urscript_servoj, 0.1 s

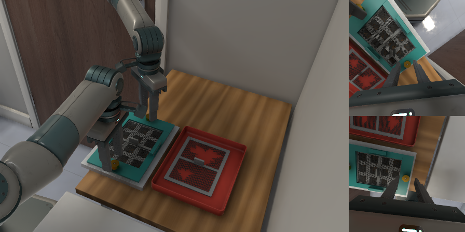R joints 55 0 -86 89 -125 92 92, 475 131 821, 1 1 -100, -8 -100 -1, 53. L joints 44 56 -68 109 60 -82 -78, 501 352 819, 1 2 -100, -79 62 1, 44. Torso joints 810. Base. Camera 761 -406 1515, -17 73 -66, 96 27 6
servoj([0.9655, 0.0061, -1.4999, 1.5605, -2.1888, 1.6064, 1.5972]) # right
rq_move(149) # right
servoj([0.7646, 0.9850, -1.1811, 1.9050, 1.0533, -1.4324, -1.3630]) # left
rq_move(167) # left
set_torso([0.810])
set_base([0.000, 0.000, 0.0000])

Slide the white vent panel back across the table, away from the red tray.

servoj([0.9801, 0.1399, -1.4724, 1.7922, -2.2138, 1.6224, 1.6601]) # right
rq_move(133) # right
servoj([0.7734, 0.9109, -1.1969, 2.0499, 0.9526, -1.6322, -1.0045]) # left
rq_move(175) # left
set_base([0.000, 0.000, 0.0002])
